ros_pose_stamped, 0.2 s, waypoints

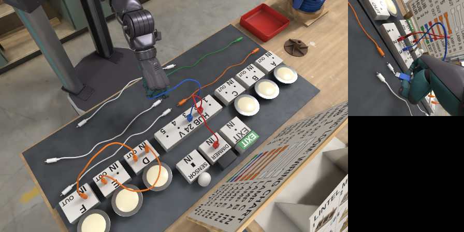R 563 -341 95, -19 -30 -94, 96 -26 -11, 0, tips 18 34 104, 19 60 104, 7 32 70, -7 29 66, -17 30 61. Base. Camera 832 -714 769, -22 44 -87, 88 47 1
pose: {position: {x: 0.5632, y: -0.3414, z: 0.0947}, orientation: {x: 0.776, y: 0.605, z: -0.169, w: 0.060}}
gripper: {position: 0.0000}
thumb: {thumb_x: 0.0184, thumb_y: 0.0342, thumb_z: 0.1044}
index: {index_x: 0.0192, index_y: 0.0597, index_z: 0.1041}
middle: {middle_x: 0.0067, middle_y: 0.0324, middle_z: 0.0698}
ring: {ring_x: -0.0074, ring_y: 0.0286, ring_z: 0.0659}
little: {little_x: -0.0171, little_y: 0.0295, little_z: 0.0609}
base: {forward: 0.0000, left: 0.0000, turn_left: 0.000}

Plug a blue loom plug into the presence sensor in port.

pose: {position: {x: 0.6667, y: -0.4248, z: 0.1073}, orientation: {x: 0.767, y: 0.534, z: -0.316, w: 0.163}}
gripper: {position: 0.0012}
thumb: {thumb_x: 0.0182, thumb_y: 0.0425, thumb_z: 0.0993}
index: {index_x: 0.0206, index_y: 0.0506, index_z: 0.0993}
middle: {middle_x: 0.0067, middle_y: 0.0317, middle_z: 0.0704}
ring: {ring_x: -0.0081, ring_y: 0.0287, ring_z: 0.0629}
little: {little_x: -0.0154, little_y: 0.0301, little_z: 0.0632}
base: {forward: 0.0001, left: 0.0002, turn_left: 0.000}
